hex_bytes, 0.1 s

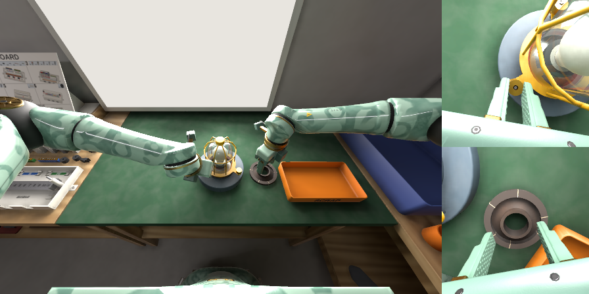R 170 465 316, 1 100 1, 76 -1 65, 60. L -73 454 287, 9 90 43, 97 1 -22, 19. Base. Head 0 49. Camera 526, 0 75 66, 100 0 0

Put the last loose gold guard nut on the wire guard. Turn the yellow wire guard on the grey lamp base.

8008008008008008007368017F580071D8039C0FFF800800800800800
